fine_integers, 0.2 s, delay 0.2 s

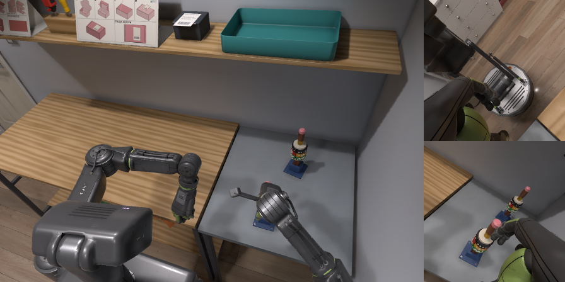R 412 -209 1080, 0 17 -98, 100 0 0, 70, tips 15 4 124, 24 89 125, 7 89 125, -10 40 66, -22 39 60. L 371 53 992, 25 -7 -97, 93 -25 26, 41, tips 15 -19 124, 23 -74 125, 6 -75 125, -10 -40 66, -22 -39 59. Base. Camera -56 -301 1889, 62 31 -72, 34 -93 -11
41227,-20925,108024,-21267,-21324,-1857,7017,1490,399,12399,2393,8906,12542,673,8926,12519,-978,4046,6577,-2161,3916,5972,37113,5277,99222,23249,17746,2346,4058,1528,-1880,12423,2349,-7408,12509,635,-7469,12526,-988,-4041,6626,-2160,-3888,5940,0,0,0

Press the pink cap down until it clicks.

done
